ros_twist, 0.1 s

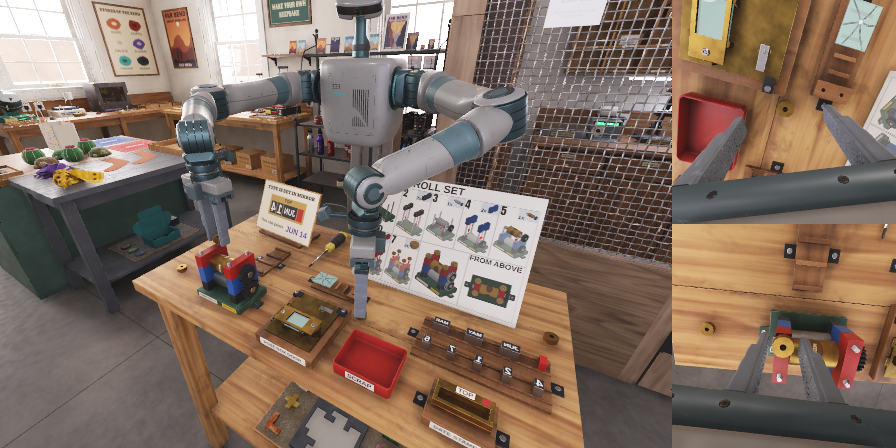R 740 -58 145, 0 0 -100, 5 100 0, 39. L 678 326 75, 1 0 -100, -92 -40 -1, 104. Base. Camera 1173 557 538, -76 -46 -46, -51 86 -1

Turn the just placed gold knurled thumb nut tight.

right_twist: {linear: {x: 0.000, y: 0.000, z: 0.000}, angular: {x: 0.03, y: -0.02, z: -0.56}}
right_gripper: {position: 0.000}
left_twist: {linear: {x: 0.000, y: 0.000, z: 0.000}, angular: {x: 0.00, y: 0.00, z: 0.00}}
left_gripper: {position: 0.104}
cmd_vel: {linear: {x: 0.000, y: 0.000}, angular: {z: 0.00}}
